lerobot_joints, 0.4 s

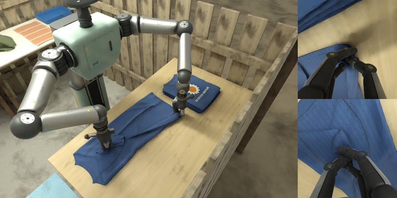R joints 90 53 -119 131 -67 -18 16, 342 -241 44, -1 0 -100, -85 53 1, 0, tips 0 5 141, 23 -15 139, 0 17 152, -23 -14 139. L joints 94 33 -123 95 -60 1 -56, 519 213 29, -1 1 -100, 89 -46 -2, 0, tips 0 4 141, 23 14 139, 0 -12 150, -23 6 142. Torso joints 765. Base. Camera 931 -552 1056, -45 52 -72, 77 64 -2
{"right_j1.pos": 90.1, "right_j2.pos": 53.2, "right_j3.pos": -119.5, "right_j4.pos": 131.0, "right_j5.pos": -67.0, "right_j6.pos": -18.3, "right_j7.pos": 15.7, "right_grip.pos": 0, "right_thumb_x.pos": 0.0, "right_thumb_y.pos": 5.4, "right_thumb_z.pos": 141.4, "right_index_x.pos": 23.0, "right_index_y.pos": -14.8, "right_index_z.pos": 139.1, "right_middle_x.pos": 0.0, "right_middle_y.pos": 17.5, "right_middle_z.pos": 152.2, "right_ring_x.pos": -23.0, "right_ring_y.pos": -14.1, "right_ring_z.pos": 139.2, "left_j1.pos": 94.2, "left_j2.pos": 33.0, "left_j3.pos": -123.3, "left_j4.pos": 95.2, "left_j5.pos": -59.7, "left_j6.pos": 1.1, "left_j7.pos": -55.9, "left_grip.pos": 0, "left_thumb_x.pos": 0.0, "left_thumb_y.pos": 3.6, "left_thumb_z.pos": 141.3, "left_index_x.pos": 23.0, "left_index_y.pos": 14.1, "left_index_z.pos": 138.9, "left_middle_x.pos": 0.0, "left_middle_y.pos": -11.6, "left_middle_z.pos": 150.1, "left_ring_x.pos": -23.0, "left_ring_y.pos": 5.5, "left_ring_z.pos": 141.9, "t1.pos": 764.6, "forward.pos": 0.0, "left.pos": 0.0, "turn_left.pos": 0.0}

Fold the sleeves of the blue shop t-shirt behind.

{"right_j1.pos": 90.1, "right_j2.pos": 53.2, "right_j3.pos": -119.5, "right_j4.pos": 131.0, "right_j5.pos": -67.1, "right_j6.pos": -18.4, "right_j7.pos": 15.7, "right_grip.pos": 0, "right_thumb_x.pos": 0.0, "right_thumb_y.pos": 23.3, "right_thumb_z.pos": 127.1, "right_index_x.pos": 23.0, "right_index_y.pos": -14.4, "right_index_z.pos": 138.9, "right_middle_x.pos": 0.0, "right_middle_y.pos": -17.1, "right_middle_z.pos": 136.8, "right_ring_x.pos": -23.0, "right_ring_y.pos": -13.6, "right_ring_z.pos": 139.2, "left_j1.pos": 95.4, "left_j2.pos": 35.5, "left_j3.pos": -122.0, "left_j4.pos": 98.3, "left_j5.pos": -61.0, "left_j6.pos": 0.1, "left_j7.pos": -50.9, "left_grip.pos": 0, "left_thumb_x.pos": 0.0, "left_thumb_y.pos": -17.2, "left_thumb_z.pos": 127.4, "left_index_x.pos": 23.0, "left_index_y.pos": 14.6, "left_index_z.pos": 138.8, "left_middle_x.pos": 0.0, "left_middle_y.pos": 15.9, "left_middle_z.pos": 137.2, "left_ring_x.pos": -23.0, "left_ring_y.pos": 11.0, "left_ring_z.pos": 138.1, "t1.pos": 764.6, "forward.pos": -0.1, "left.pos": 0.0, "turn_left.pos": 0.0}
